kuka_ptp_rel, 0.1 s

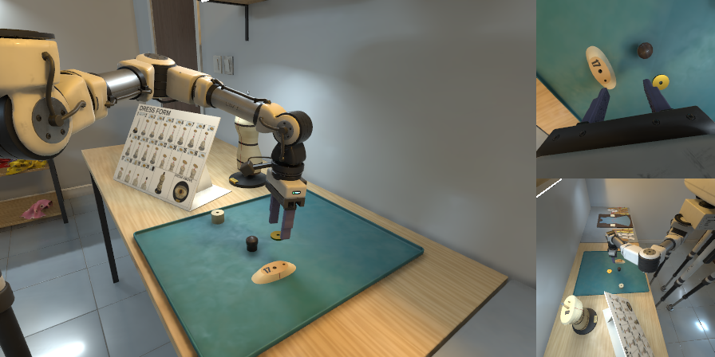R joints -49 97 102 116 -95 -80 -51, 654 -54 88, -9 3 -100, 26 97 1, 60. Torso joints 681. Base. Camera 280 -532 447, 54 76 -37, 82 -57 2

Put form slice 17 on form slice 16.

PTP_REL {A1 0.72, A2 -0.74, A3 0.75, A4 1.64, A5 2.29, A6 1.12, A7 -5.34}
